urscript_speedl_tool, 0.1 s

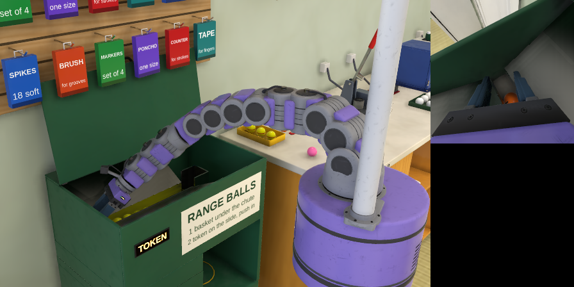R -378 907 1391, -69 67 -28, -38 0 92, 49. Base. Camera 1850, 1 42 91, 100 -1 0

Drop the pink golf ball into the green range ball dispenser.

speedl(in_tool([0.044, 0.043, -0.207, -0.08, 0.01, 0.05]), a=5)
rq_move(117)
set_base([0.000, 0.000, 0.00])
